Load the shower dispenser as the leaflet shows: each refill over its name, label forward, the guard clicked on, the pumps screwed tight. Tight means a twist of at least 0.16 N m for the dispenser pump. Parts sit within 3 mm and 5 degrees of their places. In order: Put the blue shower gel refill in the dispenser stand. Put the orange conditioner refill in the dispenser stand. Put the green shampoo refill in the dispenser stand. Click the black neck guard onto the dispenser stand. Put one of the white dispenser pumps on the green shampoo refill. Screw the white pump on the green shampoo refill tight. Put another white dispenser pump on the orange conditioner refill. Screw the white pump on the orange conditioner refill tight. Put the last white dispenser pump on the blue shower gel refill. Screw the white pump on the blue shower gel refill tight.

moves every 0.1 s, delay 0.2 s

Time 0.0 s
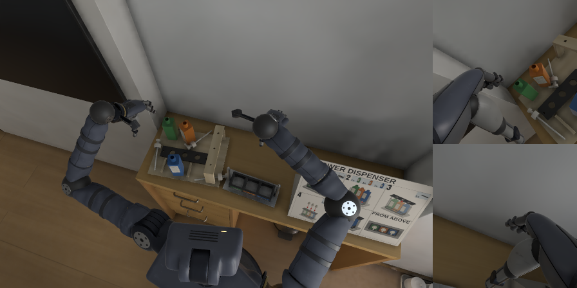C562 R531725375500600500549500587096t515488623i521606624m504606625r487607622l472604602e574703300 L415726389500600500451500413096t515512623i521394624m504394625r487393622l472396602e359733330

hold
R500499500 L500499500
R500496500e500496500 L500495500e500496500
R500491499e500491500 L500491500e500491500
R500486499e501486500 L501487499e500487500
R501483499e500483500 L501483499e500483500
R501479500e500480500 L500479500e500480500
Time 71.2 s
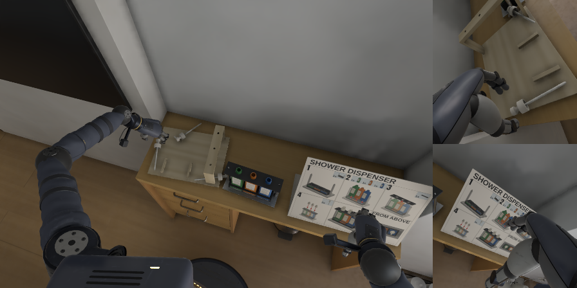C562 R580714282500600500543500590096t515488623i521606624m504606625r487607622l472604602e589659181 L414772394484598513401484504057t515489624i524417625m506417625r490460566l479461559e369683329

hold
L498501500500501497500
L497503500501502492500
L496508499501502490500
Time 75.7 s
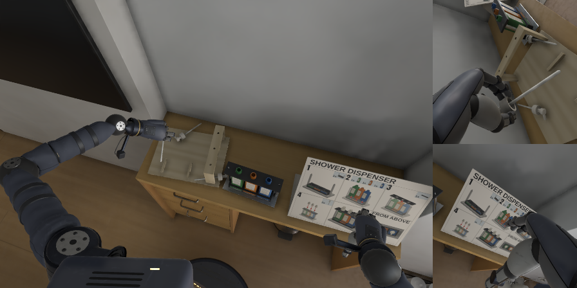C562 R580714282500600500543500590096t515488623i521606624m504606625r487607622l472604602e589659181 L433745384513585551403500524025t515475624i524435625m506435625r490458557l478459552e352674318

L538490479516508494500e503505502
L534491482515508494500e503513500
L535491481516508493500e504525496
L537491480516509493500e505535492
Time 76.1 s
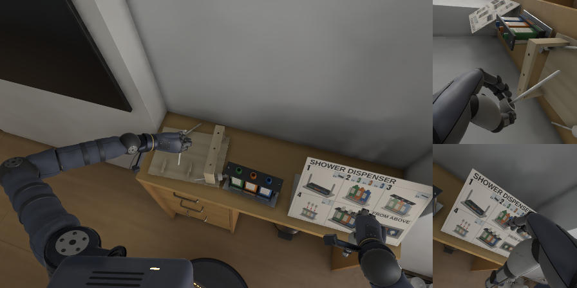C562 R580714282500600500543500590096t515488623i521606624m504606625r487607622l472604602e589659181 L451739375528566570407500537025t515475624i524435625m506435625r490458556l478458551e352674317

L540490479517509492500e509543490
L544489478519509491500
L549487476520509489500
L551486476519509489500
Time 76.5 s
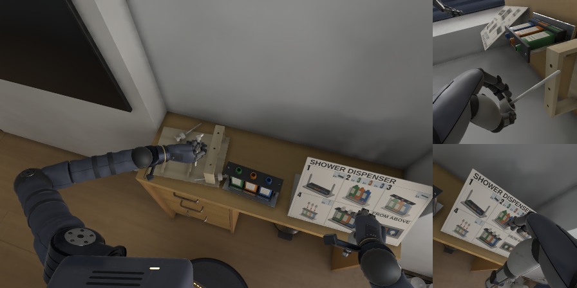C562 R580714282500600500543500590096t515488623i521606624m504606625r487607622l472604602e589659181 L468734366544544578413501548025t515475624i524435625m506435625r490458556l478458551e354687315

L551487475517509490500
L549488476514507491500
L545491479511506492500
L534497484507504495500
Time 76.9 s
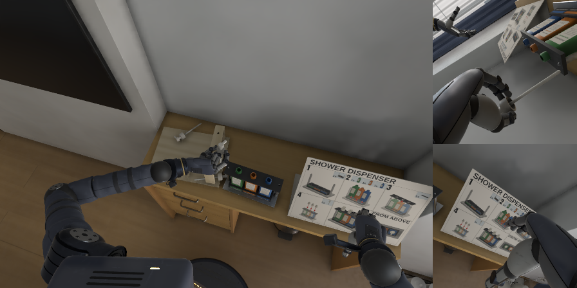C562 R580714282500600500543500590096t515488623i521606624m504606625r487607622l472604602e589659181 L487728356558518580419501558025t515475624i524435625m506435625r490458556l478458551e365708310

L521501490504502497500
L509502495
L502500498500501500500
hold
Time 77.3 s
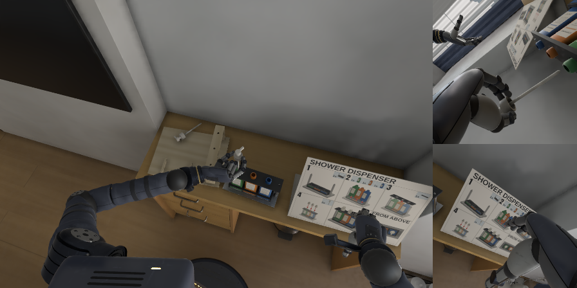C562 R580714282500600500543500590096t515488623i521606624m504606625r487607622l472604602e589659181 L503725349563503578422501563025t515475624i524435625m506435625r490458556l478458551e376719308

hold
hold
hold
L500500500501500500500
L500501501503500499500
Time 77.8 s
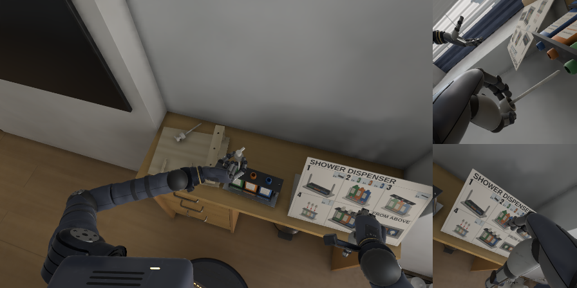C562 R580714282500600500543500590096t515488623i521606624m504606625r487607622l472604602e589659181 L503725348564504577423501564025t515475624i524435625m506435625r490458556l478458551e376719308

L501501501504500499500
L501502501503500500500
L500505501
L500509500
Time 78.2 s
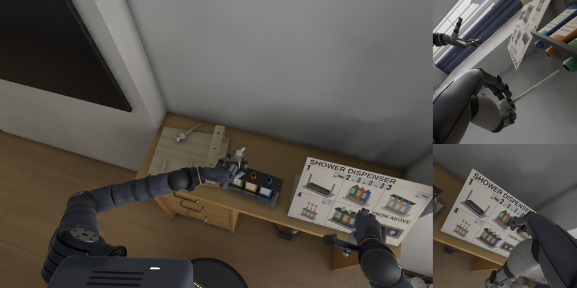C562 R580714282500600500543500590096t515488623i521606624m504606625r487607622l472604602e589659181 L503725349564500577423499564025t515475624i524435625m506435625r490458556l478458551e377719308

L500512499
L500515500
L500523500
L500531500
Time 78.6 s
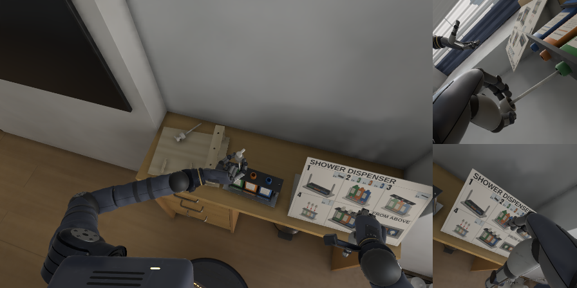C562 R580714282500600500543500590096t515488623i521606624m504606625r487607622l472604602e589659181 L503730349564500577423498564025t515475624i524435625m506435625r490458556l478458551e377720307

L500536499
L500535500
L499532500
L499527500e507504497
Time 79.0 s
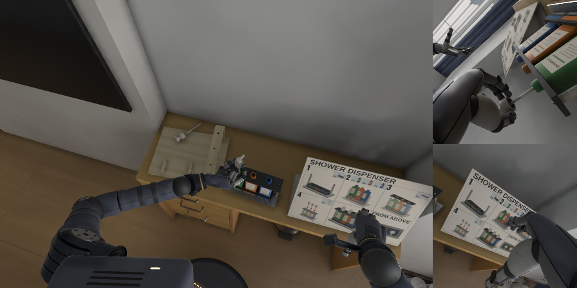C562 R580714282500600500543500590096t515488623i521606624m504606625r487607622l472604602e589659181 L503743349564500577423498564025t515475624i524435625m506435625r490458556l478458551e379723304

L500521499e506503498
L500514500e505502499
L500507500e502502499
L500502500e501501500
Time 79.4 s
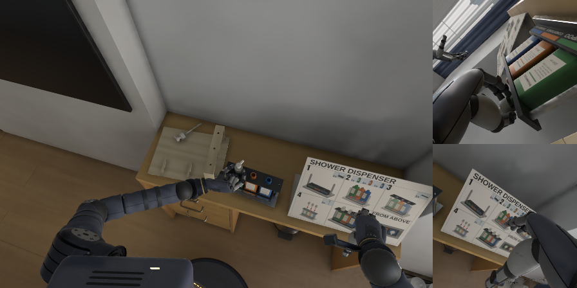C562 R580714282500600500543500590096t515488623i521606624m504606625r487607622l472604602e589659181 L503753349564500577423498564025t515475624i524435625m506435625r490458556l478458551e382725302

hold
hold
hold
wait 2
L499499501
